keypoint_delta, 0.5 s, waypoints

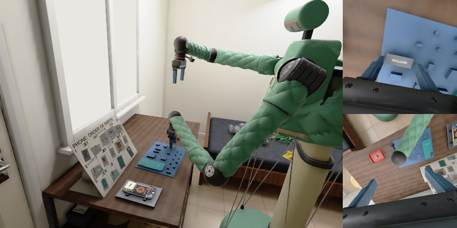R 57 216 1157, 0 100 0, -41 0 -91, 110. L 52 680 1168, 0 100 -1, -31 -1 -95, 72. Camera 720, 2 36 93, 100 -6 0

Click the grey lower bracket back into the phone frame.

R500500500500500499500500499 L500513500499500502501498502
